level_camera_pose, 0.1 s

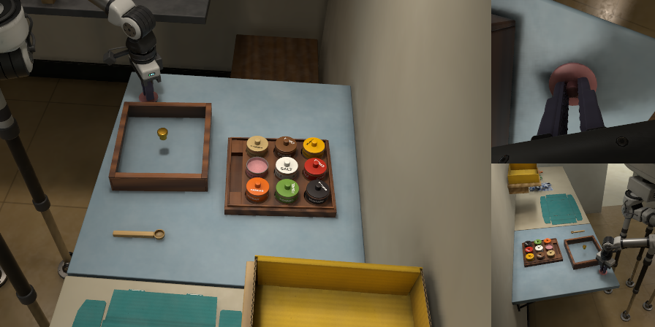R -242 1004 1128, 0 100 -1, -46 1 89, 12. Base. Camera 1026, 2 75 66, 100 -2 0
R440751532500600499454501589012 B500500500

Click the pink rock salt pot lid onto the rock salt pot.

R440749532500600499454501589006
